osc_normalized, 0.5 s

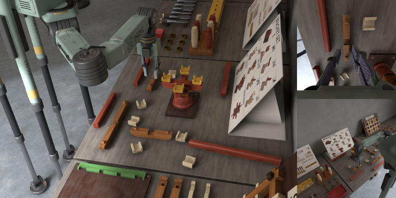R 498 161 71, 0 0 -100, 96 29 0, 32. Base. Camera 1242 -910 939, -46 64 -61, 84 53 -8

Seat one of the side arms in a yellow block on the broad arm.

[-0.004, -0.001, -0.095, 0.000, 0.000, 0.000, 0.46, 0.000, 0.000, 0.000]
